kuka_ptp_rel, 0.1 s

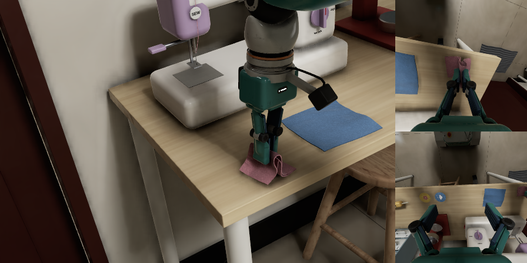R joints -30 51 54 -17 85 33, 550 24 989, 0 0 -100, 0 100 0, 96. L joints 13 58 54 -30 67 9, 621 372 789, -3 13 -99, -17 98 13, 4. Torso joints 471. Camera 134 689 1214, 77 -33 -54, -47 -87 -13

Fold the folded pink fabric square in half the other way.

R: PTP_REL {A1 -0.01, A2 -0.08, A3 0.13, A4 0.00, A5 -0.06, A6 0.03}
L: PTP_REL {A1 0.85, A2 -0.76, A3 1.14, A4 2.31, A5 -1.48, A6 -1.47}
L: GRIP(0.9)
